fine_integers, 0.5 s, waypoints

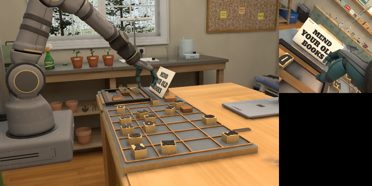R 479 216 82, 1 14 -99, 100 -6 0, 38, tips 13 14 105, 18 64 105, 3 65 106. Base. Camera 224 -803 297, 21 95 -23, 97 -23 -4
47907,21600,8156,-22140,-20897,-1548,3803,1280,1415,10462,1827,6436,10509,347,6521,10569,0,0,0

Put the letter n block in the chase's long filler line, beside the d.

53623,15112,7848,-23400,-20597,-411,3801,1209,1377,10464,1825,6504,10511,352,6451,10565,2,1,0
